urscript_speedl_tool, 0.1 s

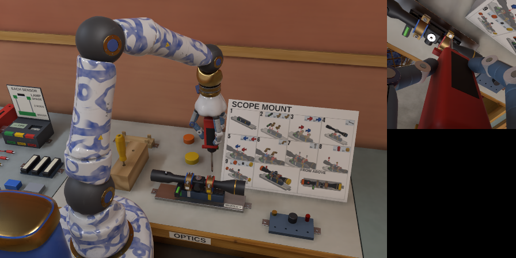R 37 661 910, 3 100 0, 99 -3 -17, 41, tips 0 -26 146, 25 17 146, -26 16 146. Base. Camera 915, -2 57 82, 100 3 0

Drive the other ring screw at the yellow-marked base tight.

speedl(in_tool([-0.173, -0.007, -0.010, 0.00, -0.01, 0.40]), a=5)
rq_move(207)
set_thumb([0.000, 0.000, 0.000])
set_index([0.000, 0.000, 0.000])
set_middle([0.000, 0.000, 0.000])
set_base([0.000, 0.000, 0.00])
